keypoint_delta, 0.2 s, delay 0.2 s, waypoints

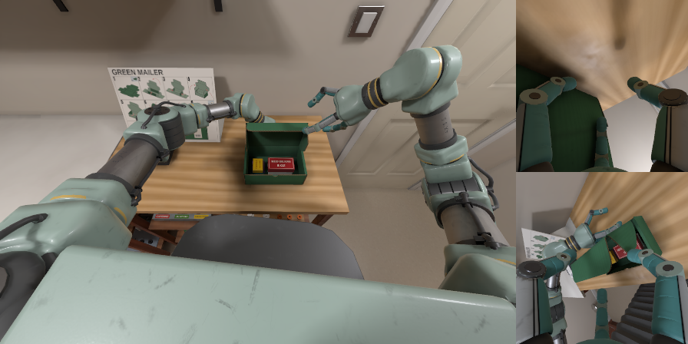R 170 342 405, -50 77 40, 19 55 -82, 84, tips 0 -50 147, 43 25 147, -43 25 147. L 92 561 522, 60 80 2, 4 -5 100, 84, tips 0 50 147, 43 -25 146, -43 -25 146. Base. Head 6 56. Camera 1458, 0 84 55, 100 0 0

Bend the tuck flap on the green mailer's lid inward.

R492500568499551452501491415t500499499i500500500m500500500 L499500499500499505500499496t500500500i500501500m499500501 B499500500
